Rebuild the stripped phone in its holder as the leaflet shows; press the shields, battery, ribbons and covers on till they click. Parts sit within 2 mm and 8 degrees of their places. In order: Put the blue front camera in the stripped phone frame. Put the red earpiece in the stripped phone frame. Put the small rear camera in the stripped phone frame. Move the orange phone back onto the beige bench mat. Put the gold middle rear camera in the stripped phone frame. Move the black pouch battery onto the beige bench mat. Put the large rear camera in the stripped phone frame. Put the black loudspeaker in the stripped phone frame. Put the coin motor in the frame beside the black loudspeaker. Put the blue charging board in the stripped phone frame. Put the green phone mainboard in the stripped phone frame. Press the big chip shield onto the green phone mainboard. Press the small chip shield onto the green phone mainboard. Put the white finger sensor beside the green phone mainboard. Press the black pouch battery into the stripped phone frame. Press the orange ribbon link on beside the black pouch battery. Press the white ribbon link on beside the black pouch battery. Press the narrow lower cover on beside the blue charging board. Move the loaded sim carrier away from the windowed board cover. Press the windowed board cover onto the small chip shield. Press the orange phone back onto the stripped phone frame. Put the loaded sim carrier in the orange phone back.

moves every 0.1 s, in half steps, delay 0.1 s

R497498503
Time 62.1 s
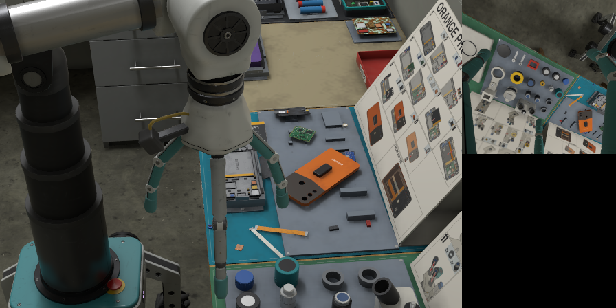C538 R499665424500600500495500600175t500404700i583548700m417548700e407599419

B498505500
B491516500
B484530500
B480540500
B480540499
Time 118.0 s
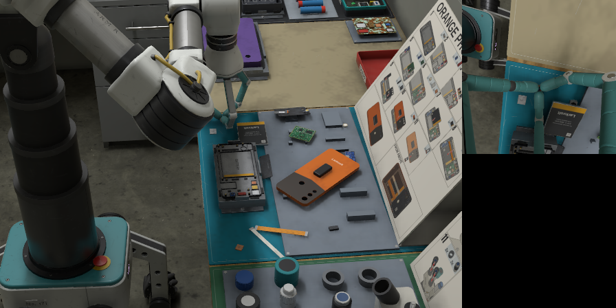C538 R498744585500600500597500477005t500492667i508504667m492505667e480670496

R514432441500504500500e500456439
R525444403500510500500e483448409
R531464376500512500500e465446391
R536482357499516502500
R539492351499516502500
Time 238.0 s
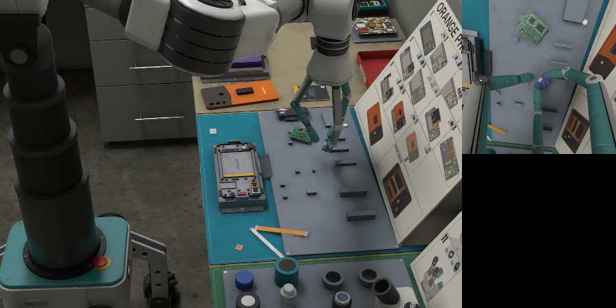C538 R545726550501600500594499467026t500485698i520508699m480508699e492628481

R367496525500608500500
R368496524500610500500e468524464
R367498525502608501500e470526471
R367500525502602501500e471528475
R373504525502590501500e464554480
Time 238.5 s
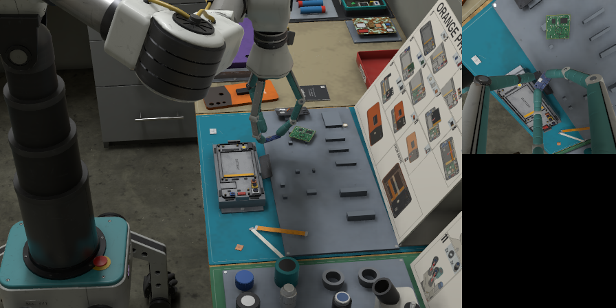C538 R518726555501600500547500412026t500485698i520508699m480508699e485632473

R402514521500566500500e451600487
R434526515499544502500e437632496
R466526505499526502500e443612501
Re462566501
hold
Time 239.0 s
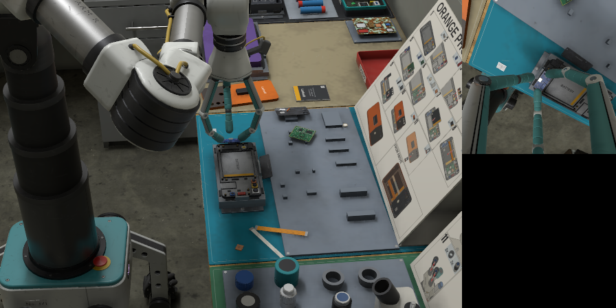C538 R502729558500600500510500400026t500485698i520508699m480508699e476650471

hold
hold
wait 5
R499498502500498500500
R497500497500492500500
R498502493500488500500
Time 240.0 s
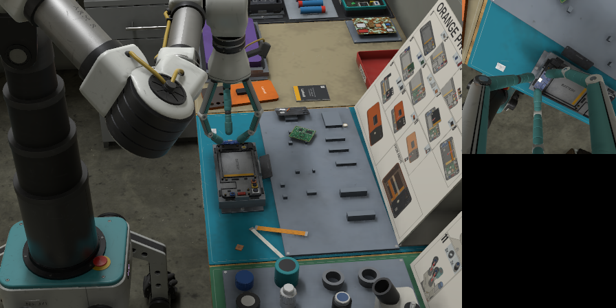C538 R502730558500600500509500400026t500485698i520508699m480508699e474654471

R498504493
R498504496
R497504500
R499504502
R499504502
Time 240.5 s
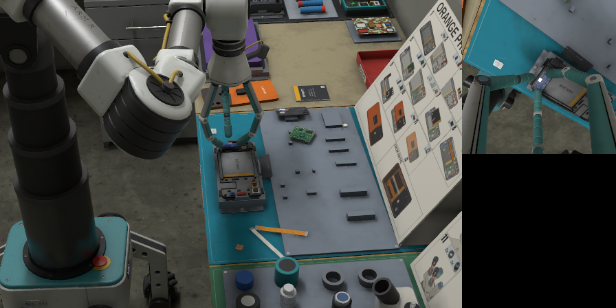C538 R502731557500600500514500401026t500485698i520508699m480508699e473653470

R499506502
hold
R499504502
R499506502
hold
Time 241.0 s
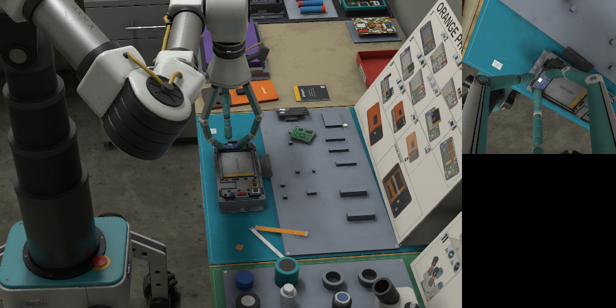C538 R502732557500600500514500401026t500485698i520508699m480508699e473654471

R499498502
hold
hold
hold
hold
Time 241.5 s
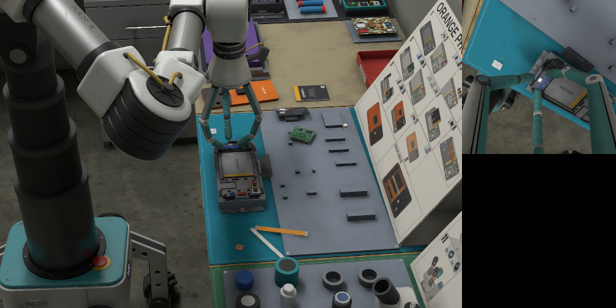C538 R502732557500600500514500401026t500485698i520508699m480508698e473654471

hold
hold
R499500502500498500500
R499504502
hold
R497504500
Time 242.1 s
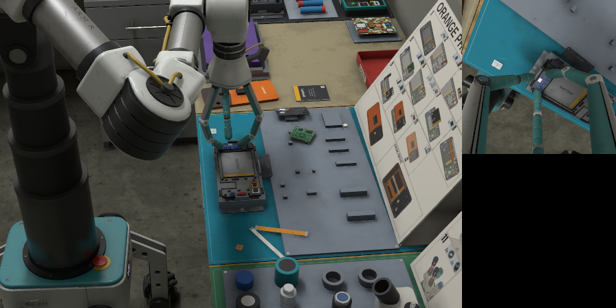C538 R502732557500600500515500401026t500485698i520508698m480508698e473654471

R497506500500502500500
R496506502
hold
R497506503500498500500m508499499
hold
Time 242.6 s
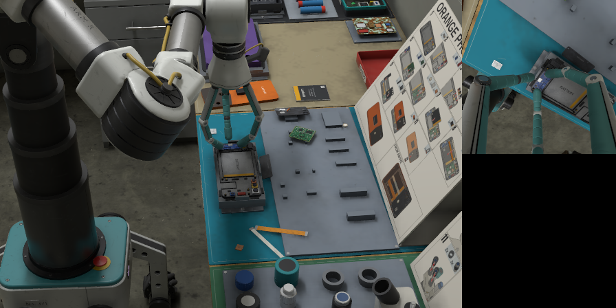C538 R502732557500600500514500401026t500485698i520508698m480508698e473654471

R497506503500500500500
hold
R497504503500502500500
hold
R497506503
hold
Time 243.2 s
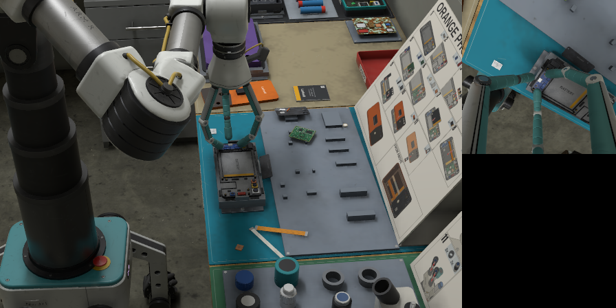C538 R502732557500600500514500401026t500485698i520508698m480508698e473654471

hold
R496502502
R497500500t500498500i495500499m505500499
R499498502t500493501i499503500m501503500
R497496503t500490502i502505501m498505501
R497492503i503505501m497505501
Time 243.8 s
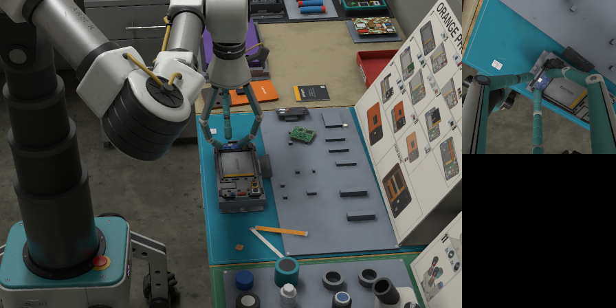C538 R502732557500600500514500401028t500482698i520508698m480508698e473654471

R499488502i503504501m497505501
R497484500i502504501m497504501
R497480500i500501500
Rm500499500
hold
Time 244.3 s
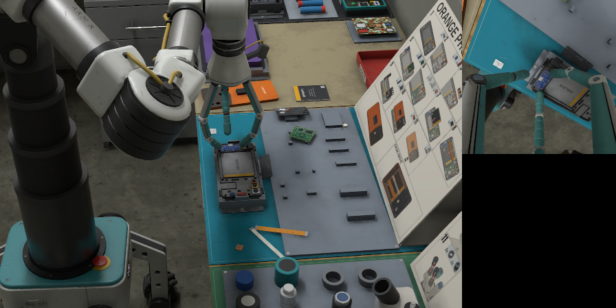C538 R502730557500600500514500401040t500474699i523514700m477514699e473653470

Ri500499500
hold
hold
R505480504500488500500t500495500i504502500m496502500
R515468507500474500500
R529466512500444500500
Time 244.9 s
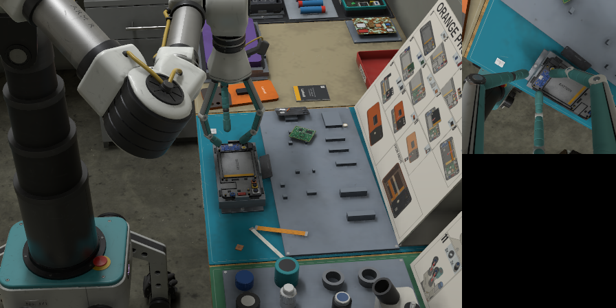C538 R502728557500600500517500401044t500471700i525514699m475514699e474653470

R541478514500418500500
R545490515500398500500e531466513
R545494515500388500500e531466513
R545496515501386498500e529466515
R541498514500386500500e525472514
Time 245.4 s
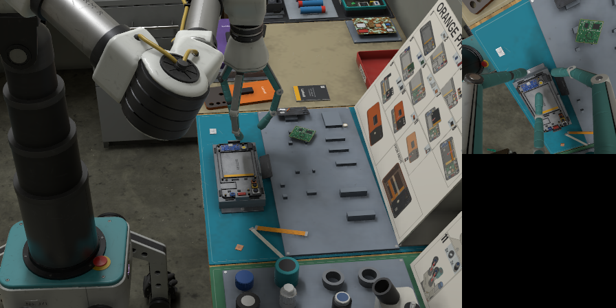C538 R511725560500600500571500429048t500469699i526515699m473515699e479647473

R539498513501386498500e522472514
R535498512500384500500e522474514
R535496512501384498500e522472514
R533498510500384500500
R534496513500384500500
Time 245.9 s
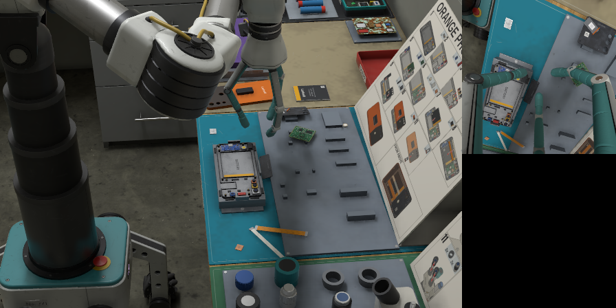C538 R519725562500600501600500502048t500469699i526515699m473515699e485641477

R534498513500386500500
R532498512500386500500
R532498512501386498500e518474516
R532498512501384498500
R533496510501384498500
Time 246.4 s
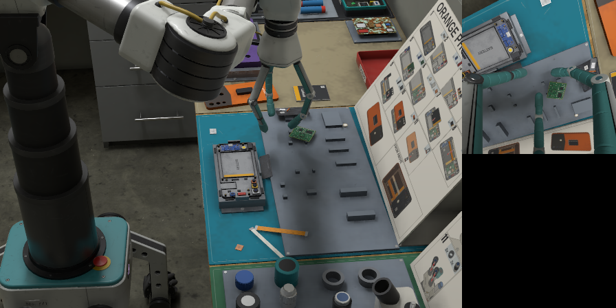C538 R527725564499600501561500579048t500469699i526515699m473515699e490636481

R533498510500384500500
R534496513498386499500
R534498513498386499500e519478524
R536498513500386500500e519478524
R538502514500384500500e519480527
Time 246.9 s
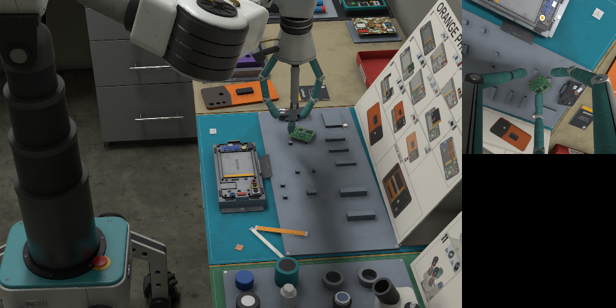C538 R533725566499600500493500600048t500469699i526515699m473515699e493633485

R539506513500384500500e516486524
R538514514501384498500e515492526
R535524512501388498500e513498527
R526534509501400498500
R518540507500416500500
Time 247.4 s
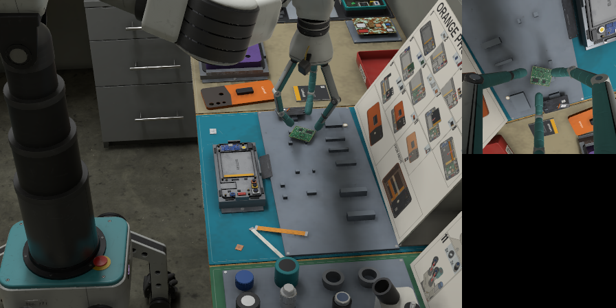C538 R541728568499600500423499564048t500469699i526515699m473515699e497630491

R507532504498444499500
R503518503
hold
R499500502
hold
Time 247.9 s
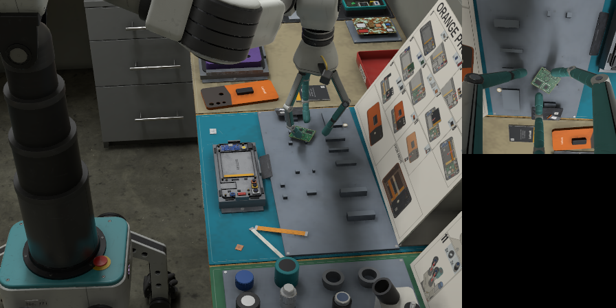C538 R543733569500600499407500537048t500469699i526515699m473515699e498631494

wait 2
R496506502500504500500
R496512502500508500500
R496514502
R496510502
R497506503
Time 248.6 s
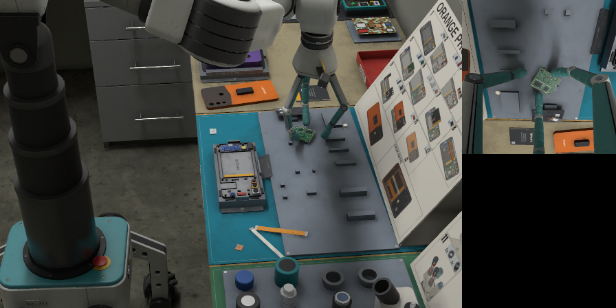C538 R543735569500600499409500540048t500469699i526515699m473515699e498632495

R499504502
hold
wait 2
Rt500503500i498499500m502499500
Rt500508500i493496500m507496500
R499496502t500512500i490494500m510494500
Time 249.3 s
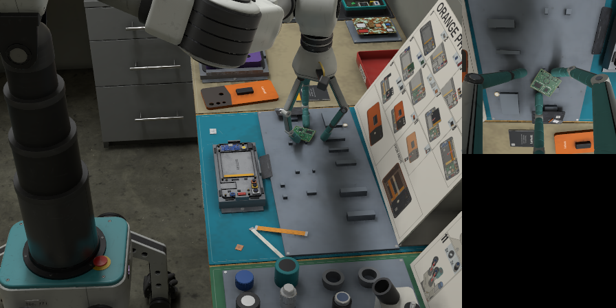C538 R543736569500600500409500541048t500470699i526515699m474515699e498633495

Rt500512500i499500500m501500500
Rt500503499i494497498m506497498
Rt500503498i490495497m510495497
Rt500502498m511494497
hold
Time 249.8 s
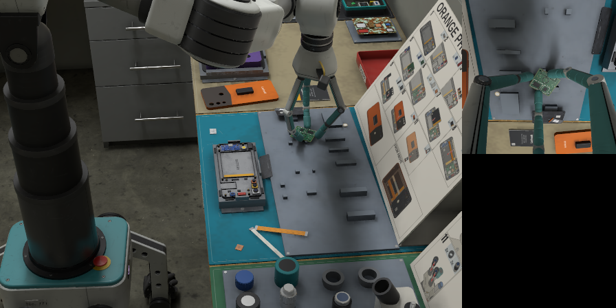C538 R543736569500600500409500541031t500482698i521510699m478511699e498633495

Ri490498498
hold
hold
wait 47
R497496503
R497494503
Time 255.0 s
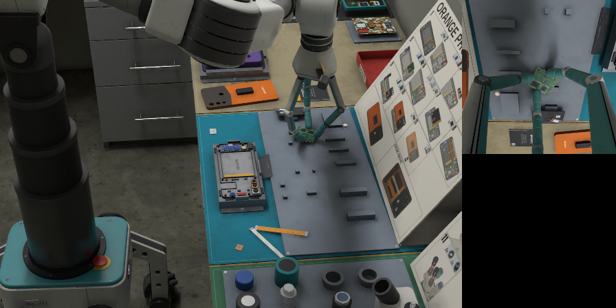C538 R543736569500600499409500541028t500485697i521508699m478509699e498633495

R497488500
R496474499
R490456494500506500500
R471446475500532500500
R453446454500564500500e471476430
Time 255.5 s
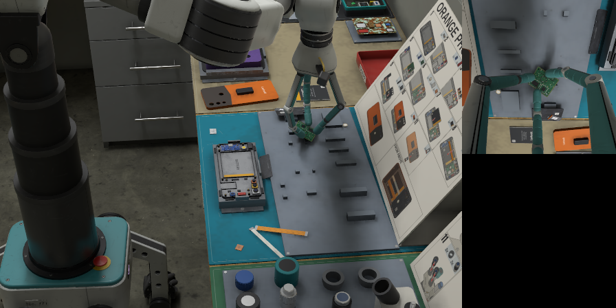C538 R542732569500600500409500541027t500485697i520508699m479508699e498631494

R439462439500590500500e458486417
R434478435500604500500e454498421
R437490438500610500500e451506426
R441496443500614500500e451512434
R444498446500614500500e450510436
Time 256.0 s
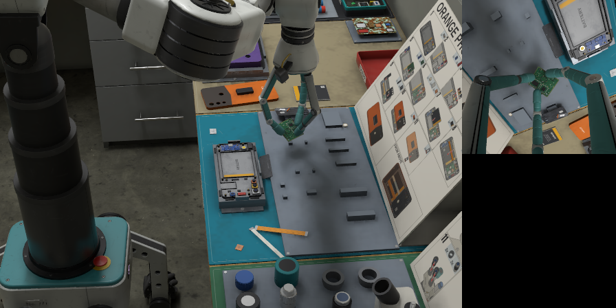C538 R532726557500600500446500584027t500485697i520508699m479508699e490629479

R445498447499614502500
R447498449499614502500
R447498449500614500500
R447498449500612500500
R445498447500612500500
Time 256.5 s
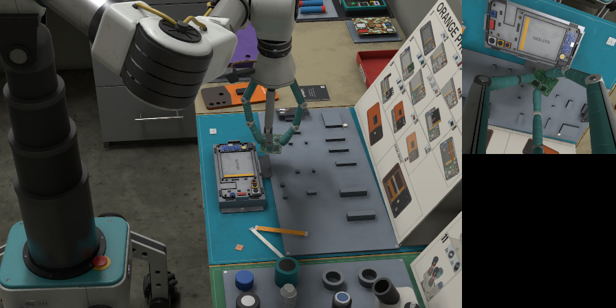C538 R521726546500600500523500597027t500485697i521508699m479508699e480632467

R444498446500612500500e438500446
R441498443500614500500
R436500437500614500500
R434504435500608500500
R444516446499590502500
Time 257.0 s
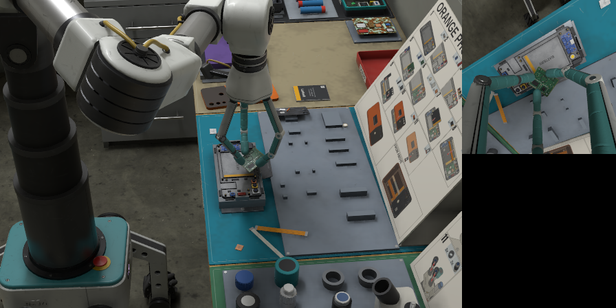C538 R509726534500600500586500551027t500485697i521508699m479508699e467633456

R460528463499566502500
R477526480499538502500
R491516492500518500500
R496504499
hold
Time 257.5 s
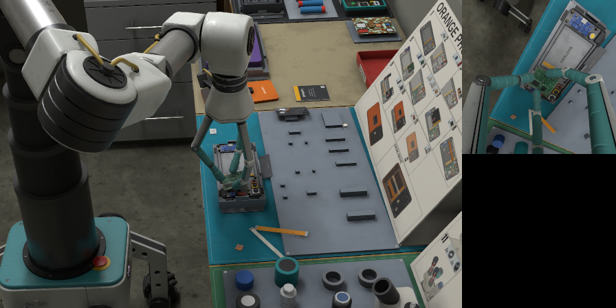C538 R502730526500600500600500509027t500485697i521508699m479508699e458634450

hold
hold
hold
hold
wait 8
R503500503
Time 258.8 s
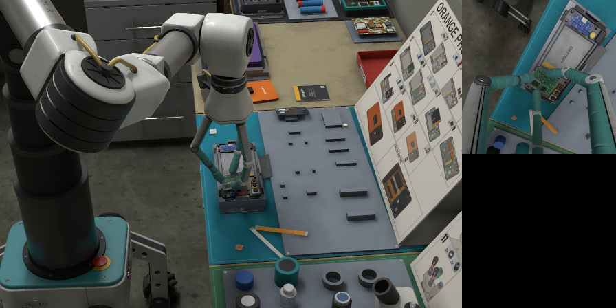C538 R502730526500600500600500509027t500485697i521508699m478508699e458634450

R507502504
R510504504
R507504504
R503504503
R499506502
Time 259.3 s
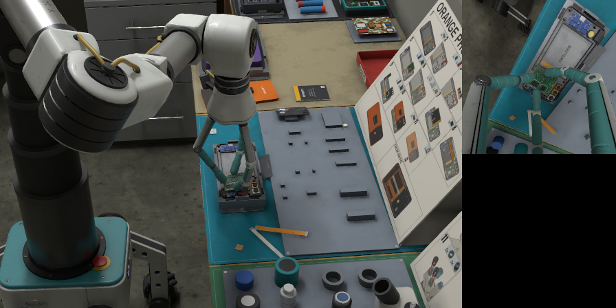C538 R503731527500600500600500509027t500485697i521506699m478507699e459634450

R499506502
R499506502
R499506502
R497506500
R497506500
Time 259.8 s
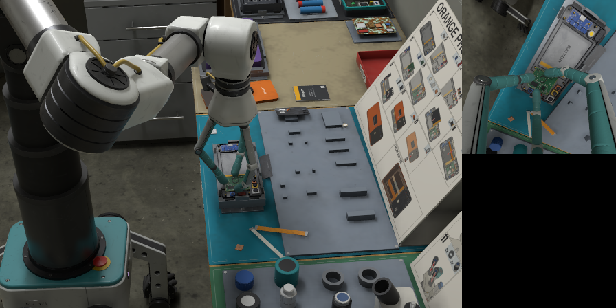C538 R503732527500600500600500509027t500485697i521506698m478507699e459635451

R499498502
hold
Rm511499498
hold
hold
hold
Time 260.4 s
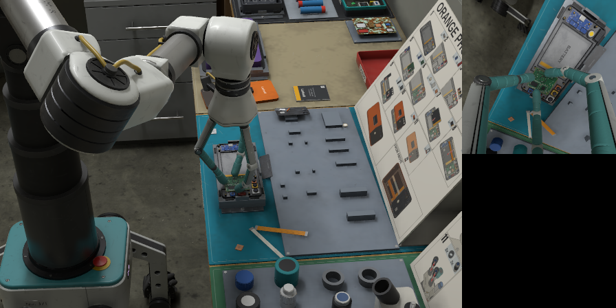C538 R503732527500600500600500509027t500485697i520506698m478508699e459635451

hold
R497502500
R499504502
R500504500
hold
R498504499500502500500
hold
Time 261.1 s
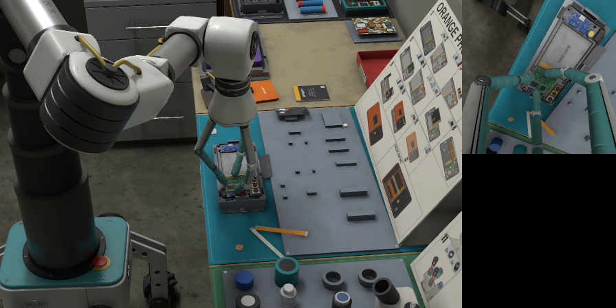C538 R503732527500600500600500509027t500485697i520505698m478507699e459635451

R497506497498500499500
R496506499498498499500
hold
R497504500499500502500
R497504500499502502500
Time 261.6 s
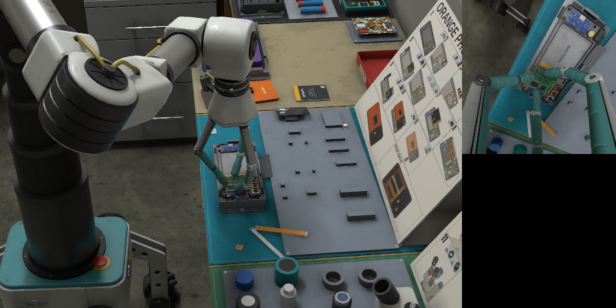C538 R503732527501600500600499509027t500485697i521505698m478507699e458635451

R497506500
R497506500
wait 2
R497502500i491501499
R497500500t500497501i494502500m508501499
R497498500t500492502i499506501m502504500
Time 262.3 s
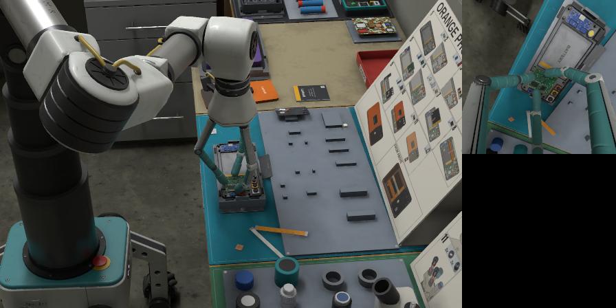C538 R503732527500600500600500508027t500485697i521505698m478508699e459635451

R497496500t500489502i503508501m499506500
R500492500t500491501i503508501m498506500
R500486500i503506500
R499480502i501502500
R497480503
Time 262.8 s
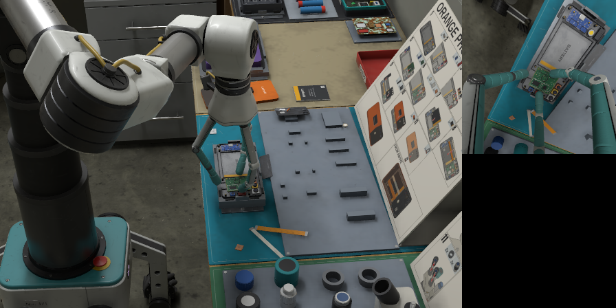C538 R503731526500600500600500508043t500473699i524515699m476514699e459635451

R497484503i500499500m500499500
hold
hold
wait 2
R499494502t500494500i505503500m495503500
R499488502t500488500i510505500m490506500
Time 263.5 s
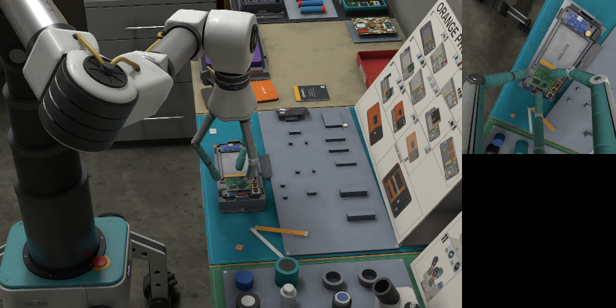C538 R503729527500600500600500508042t500473699i524514699m476513699e458634450

R499482502t500484500i514508500m486508500
R500480503t500483500i515508500m485509500
R504478501t500483500i515509500m485509500
R511476502t500484500i515509500m485509500
R521478500500500497500t500484500i515509500m485509500
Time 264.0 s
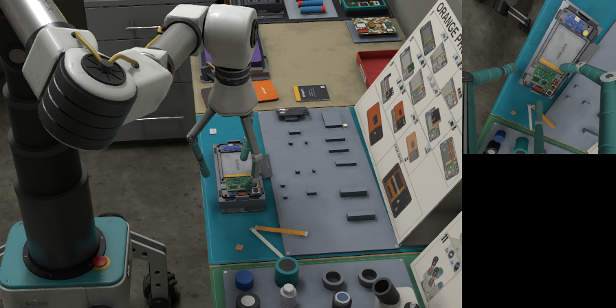C538 R504726526500600500600500508087t500449700i543525699m457525699e458633450

R530482499501500496500t500484500i515509500m485509500
R537490500500500494500t500483500i515509500m485509500
R543494500501500493500t500487500i512507500m488507500
R547496501499500492500
R549498498501500490500
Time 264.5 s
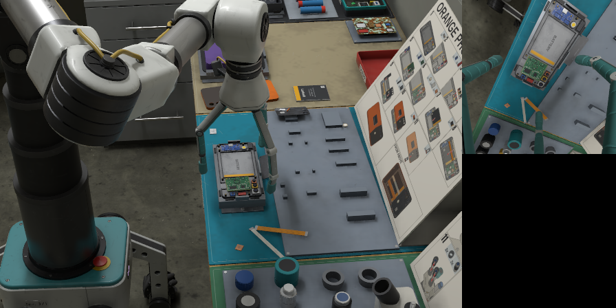C538 R510723526503600500600497508142t500422700i567539700m433539700e460632451

R551498499501500490500
R551498499501500490500
R548498499501500490500
R547498498501500490500e509496505
R541498498
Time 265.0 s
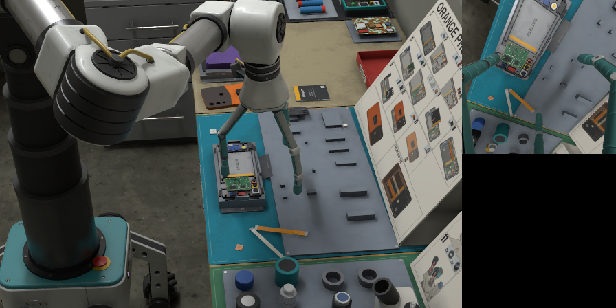C538 R521723526509600501599491508147t500420700i570540700m431540700e462633452

R538498499501500493500
R531510501
R524520500500500494500
R514520502
hold
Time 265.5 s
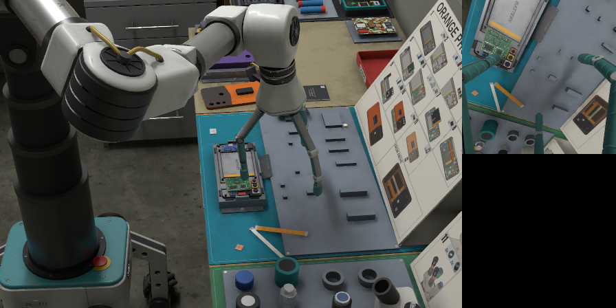C538 R529724525513599501599487508147t500420700i570540700m431540700e465633454

hold
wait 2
R499498502
R497502500
R497506500
R497510500
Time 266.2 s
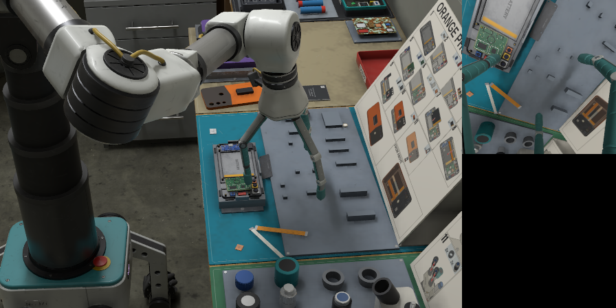C538 R530726525514599501599486508147t500420700i570540700m431540700e465634454

R499512502
R499512502
R499510502
R499510502
R499496502
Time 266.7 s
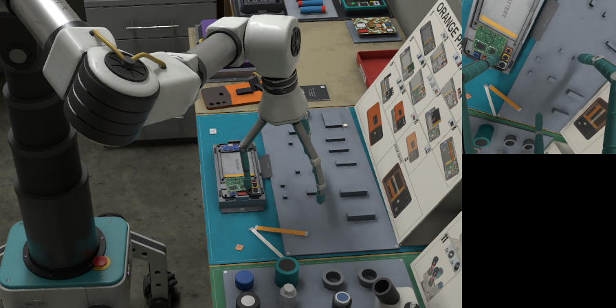C538 R530729525514599501599486508148t500420700i570540700m431540700e465635455

hold
hold
R496496502
hold
hold
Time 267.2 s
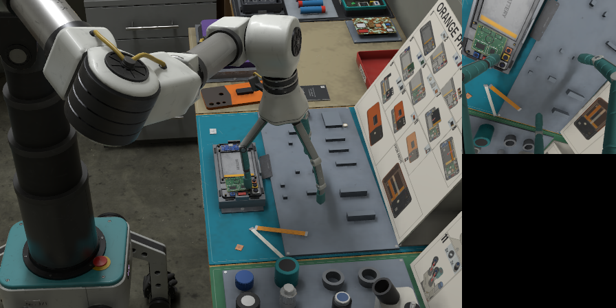C538 R530728525514599501599486508148t500420700i570540700m431540700e465635455

hold
R496500499
R494502498
R491502495
R493502496
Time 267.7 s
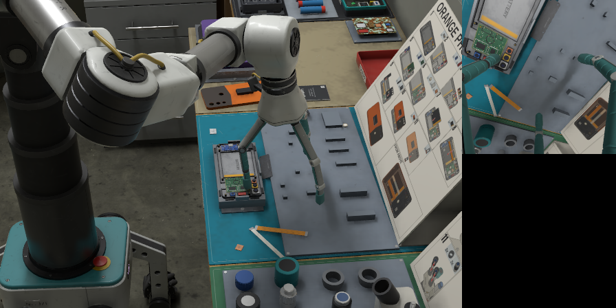C538 R530729525514599501599486508148t500420700i570540700m431540700e464635454

R494500498
hold
hold
R497496500t500499500
R499492502
R499486502
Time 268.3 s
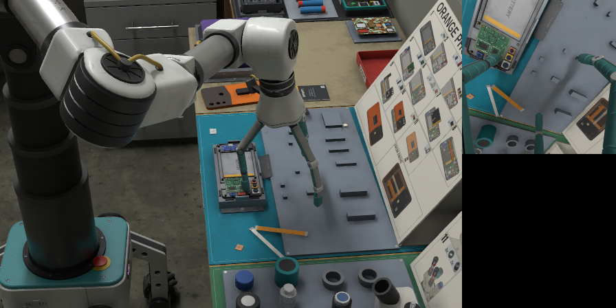C538 R529729524514599501599486508147t500420700i570540700m431540700e464635454

R499482502
R497476503
R497472503
R497476503
hold
